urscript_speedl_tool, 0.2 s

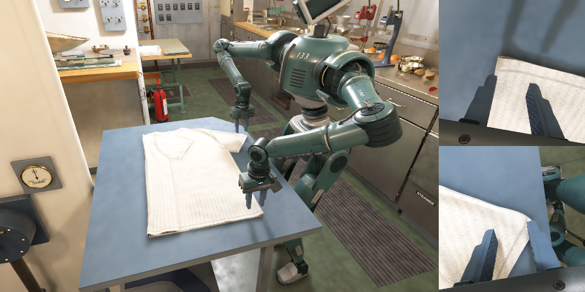R 110 626 1181, 1 100 0, 96 -1 28, 36. L 118 628 661, -1 100 1, -96 -1 -28, 36. Base. Camera 1490, 0 52 85, 100 0 0

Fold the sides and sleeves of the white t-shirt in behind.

speedl(in_tool([-0.015, 0.010, 0.046, 0.00, 0.00, 0.00]), a=5) # right
rq_move(172) # right
speedl(in_tool([0.004, 0.006, 0.044, 0.01, 0.02, -0.01]), a=5) # left
rq_move(172) # left
set_base([0.000, 0.000, 0.00])
